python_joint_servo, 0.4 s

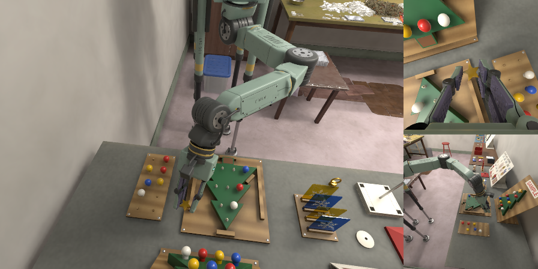R joints -27 93 89 86 104 64 -34, 891 -217 858, 45 -24 -86, -47 -88 0, 29. Torso joints 621. Camera 1128 -213 1392, -66 7 -74, 6 100 4
arm.servo_j([-0.471, 1.629, 1.559, 1.494, 1.807, 1.125, -0.601])
arm.gripper.move(0.029)
torso.move(0.621)

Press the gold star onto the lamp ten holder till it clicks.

arm.servo_j([-0.626, 1.601, 1.549, 1.490, 1.754, 1.096, -0.427])
arm.gripper.move(0.000)
